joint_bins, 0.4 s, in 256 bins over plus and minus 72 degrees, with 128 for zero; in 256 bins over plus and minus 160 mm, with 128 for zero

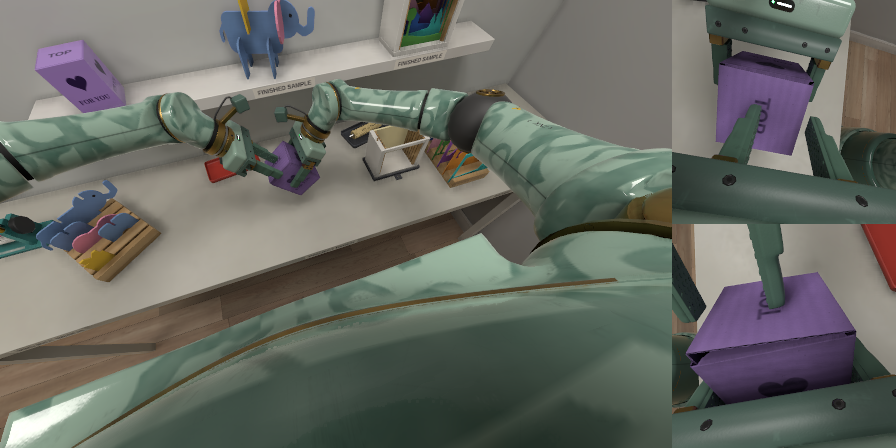R joints 68 26 -82 71 -96 67 -77, 519 -48 148, -2 60 -80, 100 3 -1, 84. L joints 88 22 -108 78 -68 50 -67, 498 -12 202, -5 -64 -77, -100 2 5, 45. Torso joints 453. Camera 92 -22 629, 42 -16 -89, -35 -94 0

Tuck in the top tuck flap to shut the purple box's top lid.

128 128 128 128 128 128 128 185 129 129 126 134 126 125 133 104 128
